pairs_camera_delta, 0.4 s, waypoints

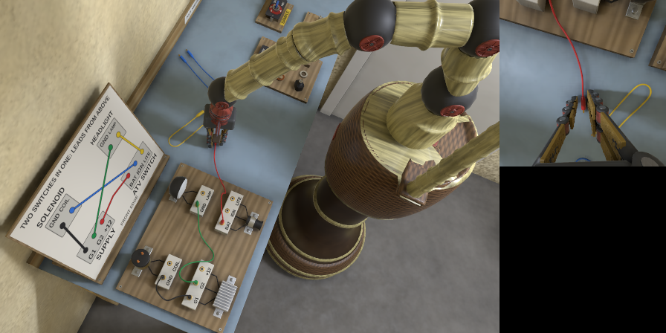R -109 -86 1334, -14 39 91, -99 -11 -11, 21. Base. Camera 2127, 15 -39 -91

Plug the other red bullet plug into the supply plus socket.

position x=-1 y=+5 z=+12 rotation rx=-0.2 ry=-0.4 rz=+0.1 | base forward=+0 left=+0 turn_left=+0.0
